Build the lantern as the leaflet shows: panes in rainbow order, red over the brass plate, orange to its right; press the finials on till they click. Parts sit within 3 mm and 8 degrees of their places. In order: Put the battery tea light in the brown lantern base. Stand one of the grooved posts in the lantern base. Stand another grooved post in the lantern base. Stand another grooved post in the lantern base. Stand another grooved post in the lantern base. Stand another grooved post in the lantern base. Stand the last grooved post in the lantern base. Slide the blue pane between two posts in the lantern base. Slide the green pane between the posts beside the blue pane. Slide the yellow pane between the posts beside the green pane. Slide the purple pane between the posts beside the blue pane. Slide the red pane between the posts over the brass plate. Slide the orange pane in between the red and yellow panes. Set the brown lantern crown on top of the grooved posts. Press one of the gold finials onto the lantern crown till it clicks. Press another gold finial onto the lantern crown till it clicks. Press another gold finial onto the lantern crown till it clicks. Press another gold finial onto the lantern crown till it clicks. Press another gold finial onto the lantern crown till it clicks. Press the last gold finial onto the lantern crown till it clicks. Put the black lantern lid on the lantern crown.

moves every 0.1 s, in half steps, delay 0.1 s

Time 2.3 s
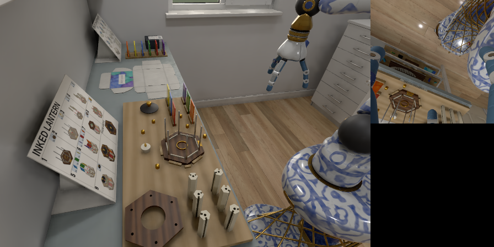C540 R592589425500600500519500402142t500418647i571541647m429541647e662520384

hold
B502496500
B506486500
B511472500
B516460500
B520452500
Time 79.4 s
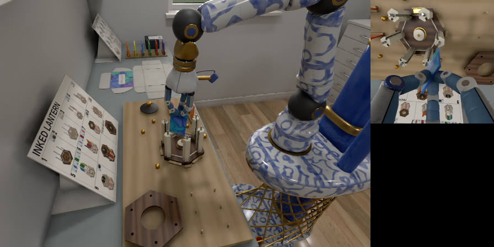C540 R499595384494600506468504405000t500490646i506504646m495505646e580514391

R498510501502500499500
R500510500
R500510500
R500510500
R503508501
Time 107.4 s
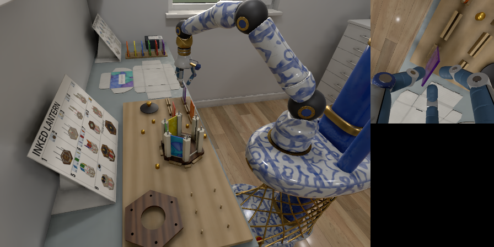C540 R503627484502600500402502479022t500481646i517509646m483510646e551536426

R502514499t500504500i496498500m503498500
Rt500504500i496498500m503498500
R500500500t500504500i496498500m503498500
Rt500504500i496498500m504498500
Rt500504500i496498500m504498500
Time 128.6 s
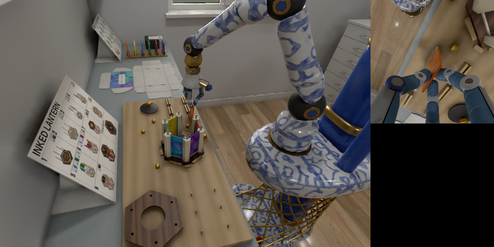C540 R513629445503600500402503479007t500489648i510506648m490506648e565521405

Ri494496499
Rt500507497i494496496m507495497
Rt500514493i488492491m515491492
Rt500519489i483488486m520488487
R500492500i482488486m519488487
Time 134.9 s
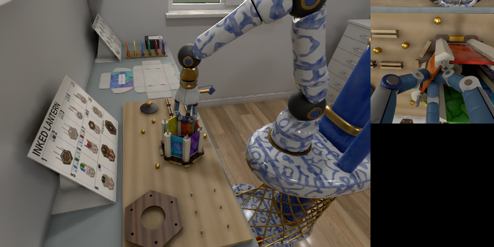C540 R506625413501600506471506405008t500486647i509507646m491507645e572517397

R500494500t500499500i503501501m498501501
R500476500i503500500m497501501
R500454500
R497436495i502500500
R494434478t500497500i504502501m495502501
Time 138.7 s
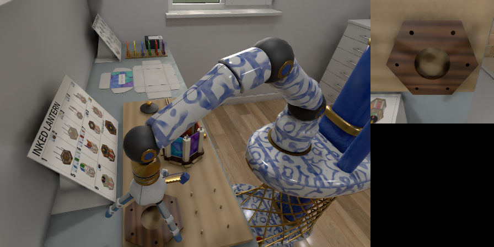C540 R481636326500600501470501405142t500391627i596555629m404555629e547544362

R500512500t500507506i493496504m507496504
R501528502t500512510i489494508m511494508
R501538502t500511509i490494507m510494507
R502542499t500503502i494497504m506497504
R502540499t500500499i499499501m501499501
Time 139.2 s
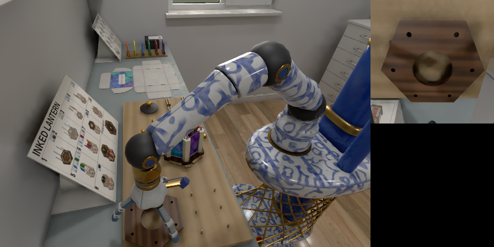C540 R481644327500600501470501405142t500403637i584548637m416548637e545546361

R500536500t500501501i498499502m502499502
R501524502t500510506i488493507m512493507
R500510500t500518508i476486510m524486510
Rt500499500i502501499m499501499
Rt500494497i498499501m502499501
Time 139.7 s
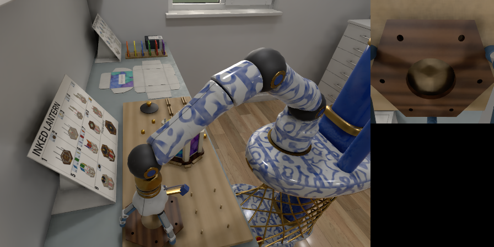C540 R481649326500600501470501405142t500411641i574542643m426542643e544548361

Rt500503501i479489507m521489507
Rt500515506i468482510m532482510
Rt500521508i460478506m540478506
hold
Ri462480505m538480505
Ri463481505m537481505
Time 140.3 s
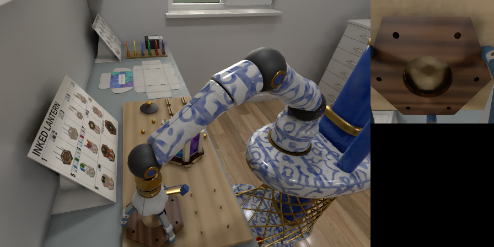C540 R481649326500600501470501405142t500408640i571539645m429539645e544548361

Rt500519507i465482505m535482505
Rt500516506i469484505m531484505
Rt500512505i475488506m526488506
R501486502t500509504i480491505m520491505
R501466502t500507503i483493505m517493505
R500442504t500506502i486494504m514494504
R502424508t500505502i487495504m513495504
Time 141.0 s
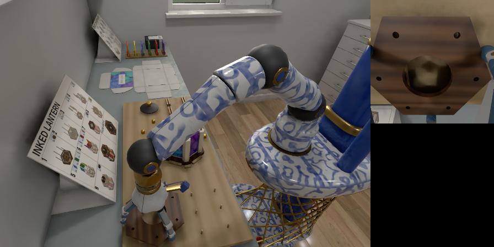C540 R481642327500600501470501405142t500407640i571539645m429539645e546545362

R505418520t500507503e527460516
R510420535t500509504i485493504m516493504
R516428559t500510505i483492505m517492505
R523436582i482492505m518492505
R528446599
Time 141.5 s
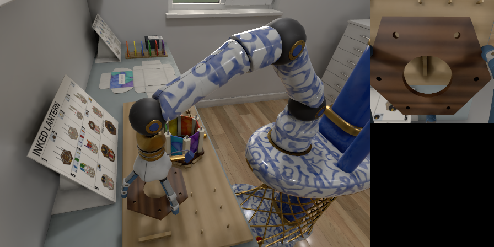C540 R485622339500600500470500405142t500407640i571539645m429539645e555532371

R532458611t500510504
R532466615
R531470618
R532470617
R532470617502500499500t500509504i483492505m516492505
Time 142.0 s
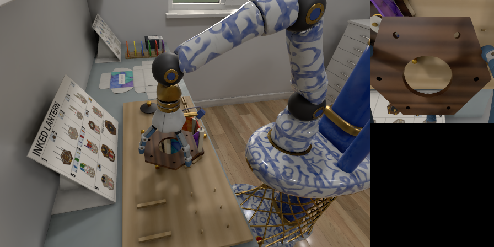C540 R494613370500600500470500405142t500407640i571539645m429539645e568520386

R531470614
R528474608
R524492590
R518516567
R510532541
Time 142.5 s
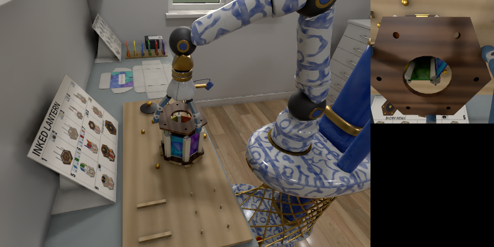C540 R501609395500600500470500405142t500407640i571539645m428539645e576515394

R505538520
R501526506
R501510502
hold
Rt500510504
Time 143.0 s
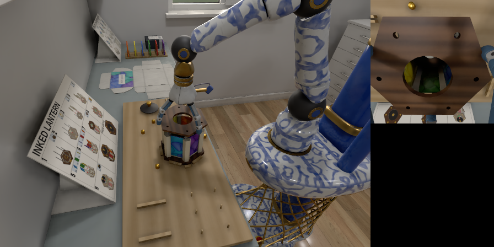C540 R502615398500600500470500405142t500407640i571539645m428539645e574516394

R499500498
R499502498
R500508500500498500500
R502510499t500511505i483491505m518491505
R502510499
R500510500
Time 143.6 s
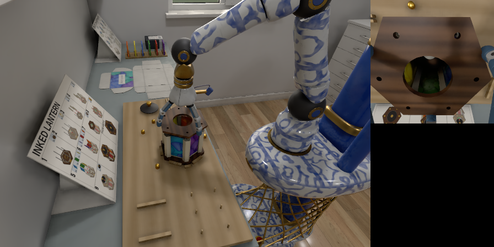C540 R502617398500600500471500404142t500408640i571539645m428539645e573516394

R500510500
R500510500t500510504i484491504m517492504
R500510500
R500510500
R500510500t500509504i485492505m515493505
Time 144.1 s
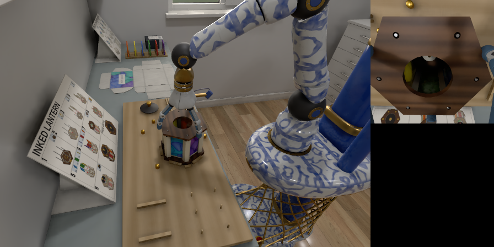C540 R502620398500600500471500404142t500407640i572539645m429539645e572517394

R500510500t500508503i487493504m513494504
R500506500t500507503i488494504m512494504
R500502500
Rt500508504i487493504
hold
Rt500507503i490495503m510495503
R500498500t500502501i497498501m503498501
R500496500t500499499i501500500m499500500
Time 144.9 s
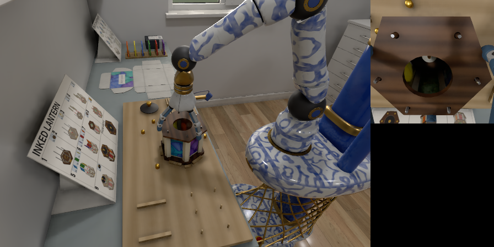C540 R502622398500600500471500404142t500407640i572539644m428540644e571517394

Ri501501500m499501500
Rt500498498i501501500m499501500
Rt500498498i502501500m498501500
Rt500496497i505503498m495503498
Ri507505496m493505496
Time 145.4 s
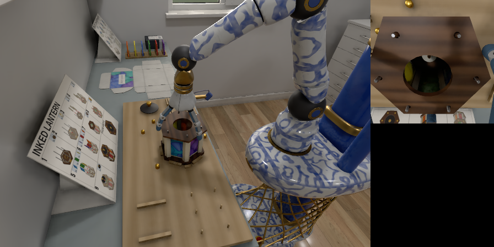C540 R502621398500600500471500404142t500404637i576541644m425542644e571517394

R500494500t500501502i504504497m495504497
R500476500t500504504m498503498
R499458503t500506504
R492442510
R482440524t500505503i497499502m504498502
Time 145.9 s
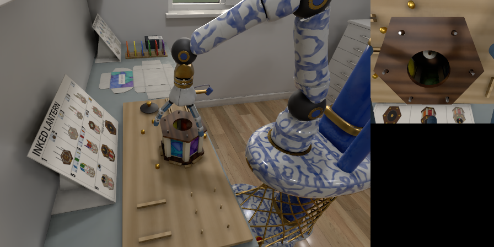C540 R501613398500600500471500404142t500408640i580545641m420546641e574516395

R464464545500502500500t500510506i492496506m508495506
R448492564t500511506i489495506m510494506
R434516581t500509504i489494504m509495504
R428526591500502500500t500507501i489494501m510494501e419544520
R425532594t500505500i490494500m511494500
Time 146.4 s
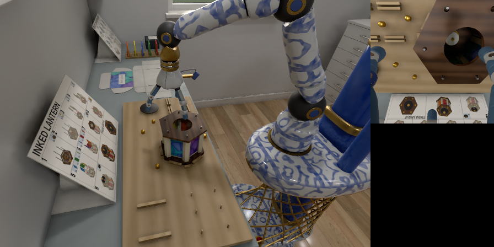C540 R487611416501600499469500405139t500421647i566538647m433538647e561522399

R426538592501502502500t500504500i490494500m510494500
R436548580501502502500t500506500i490494500m510494500
R447554566501502502500t500510500i490494500m510494500
R462556546t500510500i490494500m510494500
R475556531t500509500i490494500m510494500
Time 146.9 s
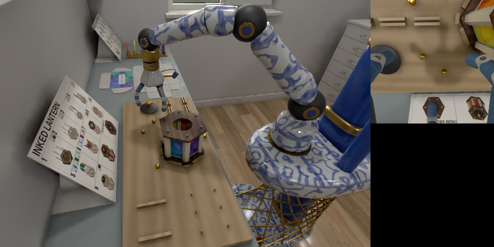C540 R471624436502600499468500405106t500434647i550529647m449529647e543538409

R485558520t500508500i490494500m510494500
R490558511t500509500i490494500m510494500
R494552507t500509500i490494500m510494500
R497540503t500510500i490494500m511494500
R500522500t500509500i489494500m511494500
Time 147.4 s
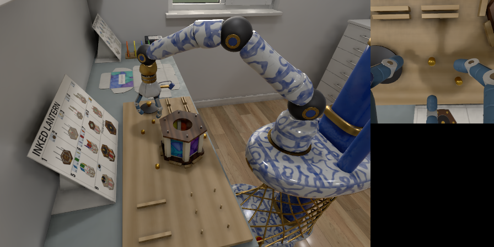C540 R468638439501600500468500405073t500448647i535520647m465520647e538545411

Rt500510500i489494500m511494500
R500498500t500512500i489494500m511494500
Rt500512500i495497500m506497500
Rt500513500i495497500m505497500
Rt500513500m503498500
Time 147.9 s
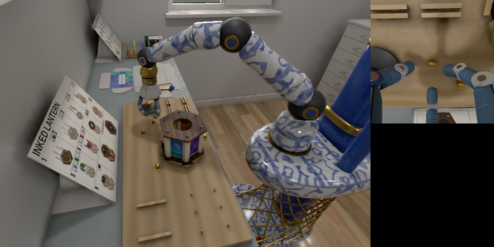C540 R468639439500600500468500405042t500466647i523513647m477513647e537545411

Rt500504499i498499499m502499499
Rt500507497i488493495m511493495
Rt500505500i499499500m501500500
R500500500t500507499i494497498m506496498
Rt500513495i487493493m513492493
